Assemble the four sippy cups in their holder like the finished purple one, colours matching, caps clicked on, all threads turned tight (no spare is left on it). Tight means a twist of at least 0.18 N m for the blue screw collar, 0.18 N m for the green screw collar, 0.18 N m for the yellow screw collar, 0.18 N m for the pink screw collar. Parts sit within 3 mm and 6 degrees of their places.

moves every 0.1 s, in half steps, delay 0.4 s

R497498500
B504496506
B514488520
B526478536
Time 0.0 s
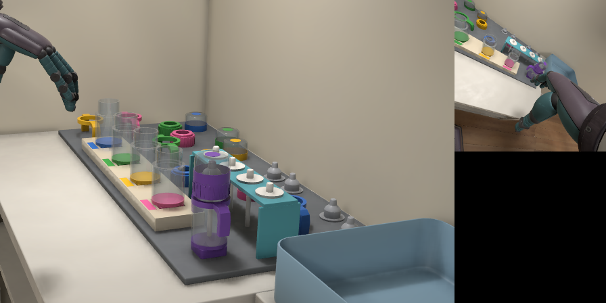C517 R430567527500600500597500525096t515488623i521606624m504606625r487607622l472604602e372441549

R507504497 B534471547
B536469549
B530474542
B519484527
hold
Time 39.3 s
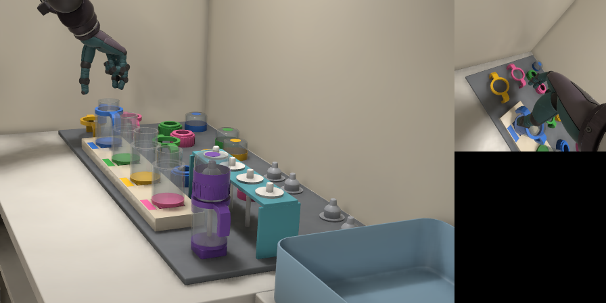C517 R433591669500600499562501579082t515498624i524595626m506595625r490540566l478539560e384497574

R491550515500492500500
R497528503
hold
hold
hold
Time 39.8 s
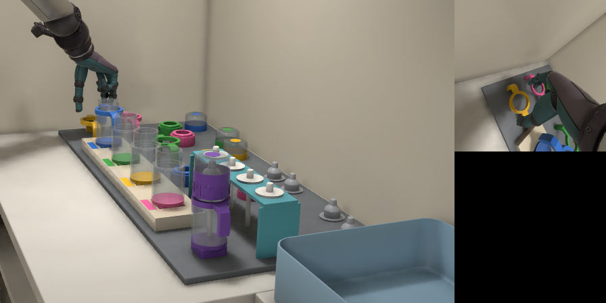C517 R427606684500600500553500585082t515498624i524595626m506595625r490540566l478539560e390505588

R500512497t500506500i500496500m500495500
R500524497503500500500
R499530498i500496500m500495500
R499526498t500505500i500496500m500495500
R499514498500500500500t500505500i500496500m500495500
Rt500505500i500496500m500495500
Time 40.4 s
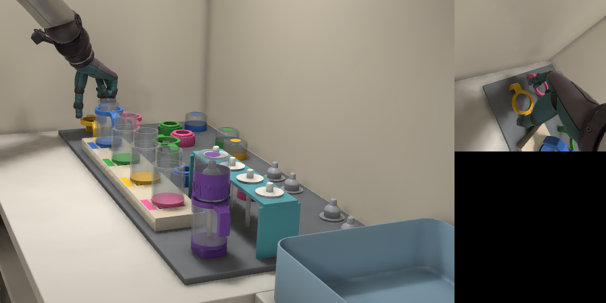C517 R426609685500600499552501586080t515499624i524594626m506595625r490540566l478539560e391507591

R499500498t500505500i500496500m500495500
Rt500505500i500496500m500495500
Rt500505500i500496500m500495500
R500494497t500504500i500496500m500495500
R500472497t500499500i500496500m500501500
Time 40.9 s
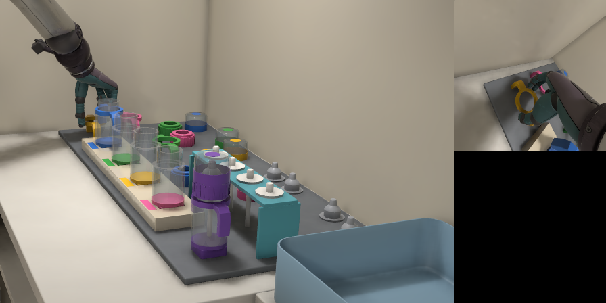C517 R427614685500600500552500586064t515508624i524587626m506586625r490540566l478539560e391509593

R500444497i500495500m500501500
R497410497t500501500i500500499m500499500
R501386494t500508500i500498500m500496500r500500499l501500499
R506374482500498500500t500514499i499497500m500493499r500500497l501500497
R516378462t501516499i499493500m500492499
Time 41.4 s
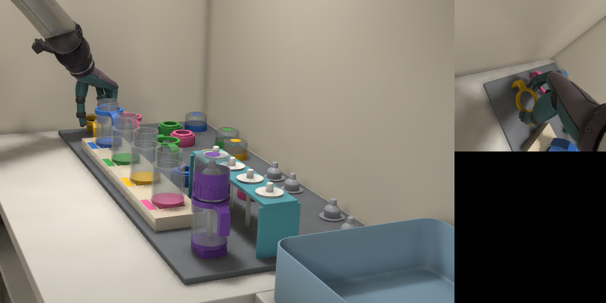C517 R427613685500600500551500586057t516511624i524582626m506582625r490540566l478539560e391508592

R527394435500496500500m500492498r500500497
R537414412t501515498i499492499m500491498r500500497l501500497e494470410
R546440391500496500500
R551458382r500500497
R552476376500496500500r500500497l500500498
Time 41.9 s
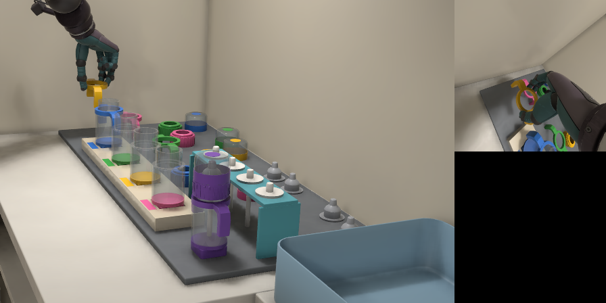C517 R428589682500600500551500586054t515512624i524581626m506582625r490540564l479539558e389501580

R552486376
R554494375498496501500r500501497l500500498
R554498375
R555500374500496500500
R554500372500496500500r499501499l500501499
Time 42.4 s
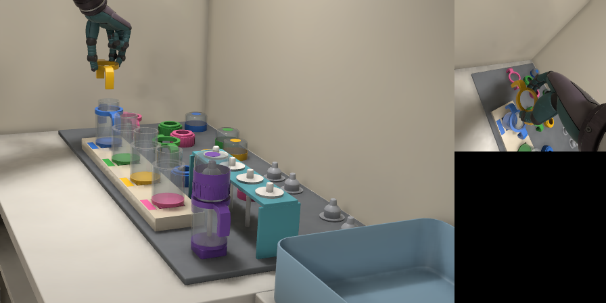C517 R438576659501600500549499587054t515512624i523581625m506581625r490540560l479539554e386495560

R554500372
R554502375500496500500e503512433
R554502375r500501499l500501499e507516433
R554504375500496500500
R549508382
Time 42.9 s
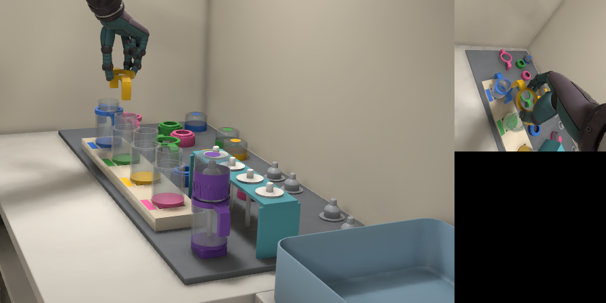C517 R450576631500600500546500589054t515512624i523581625m506581625r490541557l479539552e383494544

R543518397498498501500
R529538428498498501500
R517556458
R505562481
R499554493
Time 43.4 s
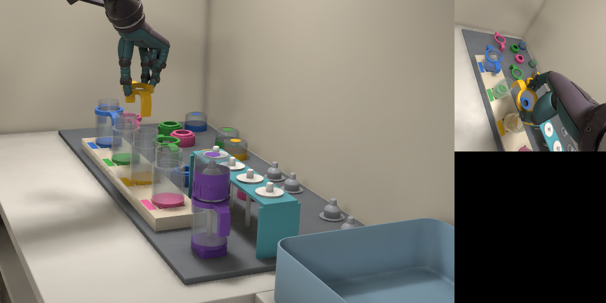C517 R463577604501600500544499590054t515512624i523581625m506581625r490542556l478541551e384497530

R497532500
R497514500
hold
hold
hold
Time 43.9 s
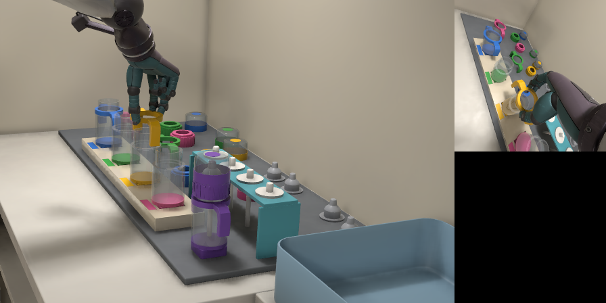C517 R467588593500600500543500590054t515512624i523581625m506581625r490542556l478541551e390502523

hold
hold
R498498501
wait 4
R496502498
R496508498
R496520498
R497532500
R497536500
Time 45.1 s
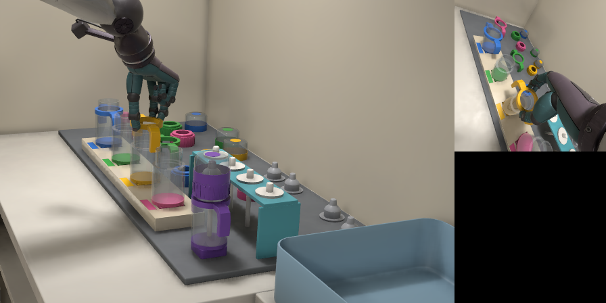C517 R467590594500600500543500590054t515512624i523581625m506581625r490542556l478541551e390502523

R497534500
R497526500
R497518500
hold
hold
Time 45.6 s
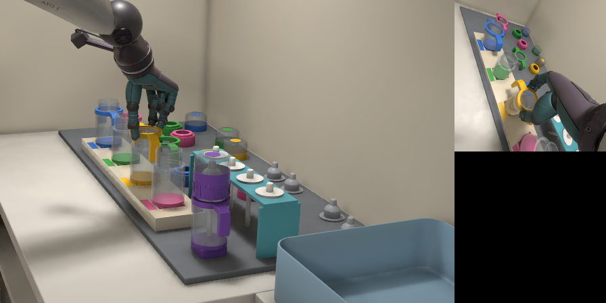C517 R467595594500600500543500590054t515512624i523581625m506581625r490542556l478541551e393504523

hold
Rt500512499i500495500m500494499r500501500l500501500
Rt500504500i500498500m500498500
Rt500499500i500501500m500501500r500499500l500499500
R499494498t500497500i500503500m500503500r500499500l500499500
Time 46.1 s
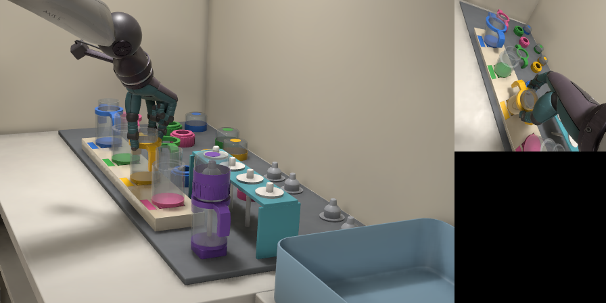C517 R466599594500600500543500590054t515512624i523581625m506581625r490542556l478541551e395505522

R500476500500502500500t500495500i500505500m500505500
R499452506502506499500t500486500i500514500m500515500r500500503l500500503
R503432529502516499500t500488500i500512500m500512500r500499504l501499503
R504428556500524500500t500492500m500508500r500499508l501499506
R507442589500532500500t500499500
R509462613500534500500
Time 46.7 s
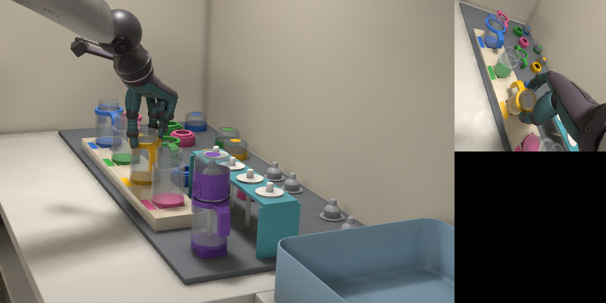C517 R467597594500600500544500590062t515508624i524585626m506585625r490542556l478541551e394505522

R511482625500536500500r500500502l500500502
R511496629500536500500r500500502l500500502
R511512629500536500500
R511526625500536497500
R510548615500536497500
